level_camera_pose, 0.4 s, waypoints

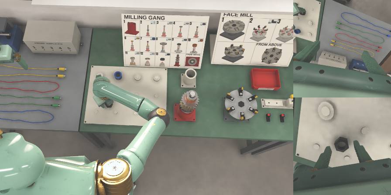R -212 1266 432, -2 100 1, 82 1 58, 59. L -531 886 444, 0 100 0, -100 0 -5, 110. Base. Camera 1301, -1 94 34, 100 1 0
R447817358498600501582501558059 L367722361500600500400500495110 B500500500

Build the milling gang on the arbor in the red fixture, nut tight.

R447821358498600501582501558059
